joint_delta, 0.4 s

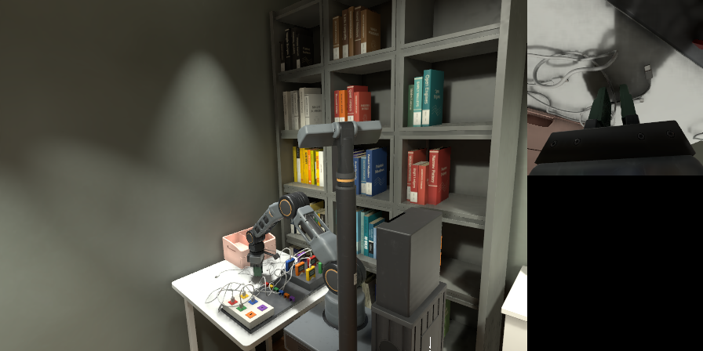R joints 3 42 91 0 47 140, 565 -23 32, 0 0 -100, -61 79 0, 17. Torso joints 400. Base. Camera -495 832 762, 74 -65 -18, -67 -74 -6

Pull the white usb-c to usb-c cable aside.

R500518501500480500500 B500500500
